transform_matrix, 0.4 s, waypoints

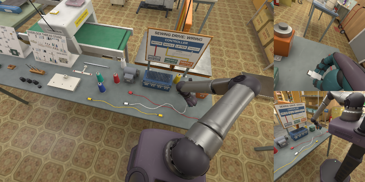R 503 -149 72, 16 -6 -99, -36 -93 0, 12, tips 15 33 124, 23 60 126, 6 60 125, -10 42 56, -22 42 51. Base. Camera 8 168 953, 49 12 -86, 23 -97 0
matrix: 0.918 -0.362 0.161 0.503 -0.357 -0.932 -0.059 -0.149 0.171 -0.003 -0.985 0.072; gripper: 0.012; thumb: 0.015 0.033 0.124; index: 0.023 0.060 0.126; middle: 0.006 0.060 0.125; ring: -0.010 0.042 0.056; little: -0.022 0.042 0.051
base: 0.000 0.000 0.000

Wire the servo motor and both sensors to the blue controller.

matrix: 0.985 -0.009 0.170 0.503 -0.009 -1.000 0.000 -0.113 0.170 -0.002 -0.986 0.078; gripper: 0.000; thumb: 0.018 0.059 0.114; index: 0.021 0.046 0.121; middle: 0.005 0.047 0.119; ring: -0.011 0.042 0.056; little: -0.021 0.041 0.051
